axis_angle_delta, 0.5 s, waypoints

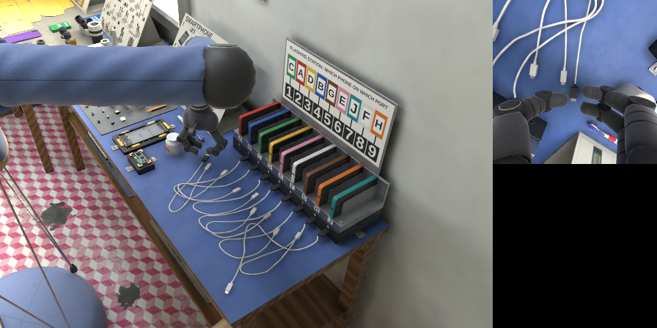R 690 -203 42, 4 3 -100, -57 82 1, 20, tips 0 -22 158, 15 20 160, -15 20 160. Base. Camera 107 -1206 1001, 45 60 -66, 81 -59 1

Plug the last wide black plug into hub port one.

position: 0.1 -0.2 -3.9; rotation: -0.09 0.09 0.99 6.1; gripper: 2.1; thumb: 0.0 0.0 0.0; index: 0.0 -0.1 0.0; middle: 0.0 0.0 0.0
base: 0.0 0.0 0.0
